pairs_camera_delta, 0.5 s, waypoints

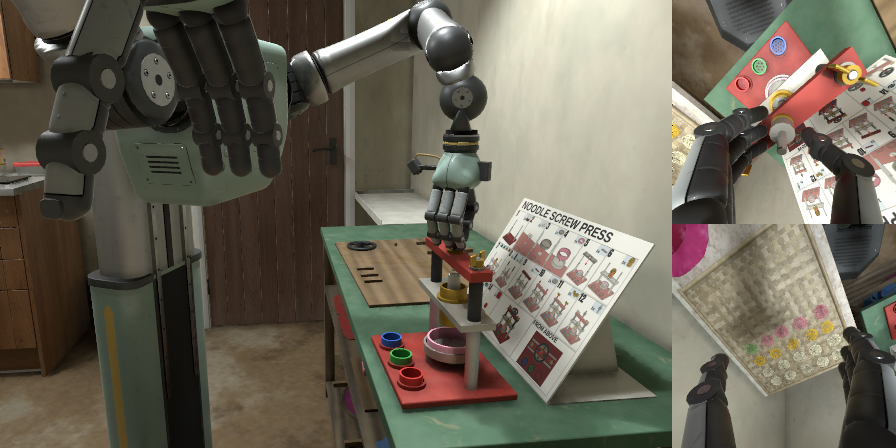R -91 -34 285, 1 97 22, 33 -21 92, 126, tips 0 -75 145, 23 74 147, 0 74 147, -23 74 147. L 211 20 878, 1 97 22, 64 -18 75, 38, tips 0 29 144, 23 -26 147, 0 -27 147, -23 -27 147. Base. Camera 469, -1 -98 -22

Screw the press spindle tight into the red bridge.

R: position x=+0 y=+0 z=+0 | L: position x=-3 y=+0 z=+1 rotation rx=-0.3 ry=-61.3 rz=-13.9 grip=-9 thumb thumb_x=+0 thumb_y=-4 thumb_z=+0 index index_x=+0 index_y=+5 index_z=+0 middle middle_x=+0 middle_y=+6 middle_z=+0 ring ring_x=+0 ring_y=+5 ring_z=+0 | base forward=+0 left=+0 turn_left=+0.0
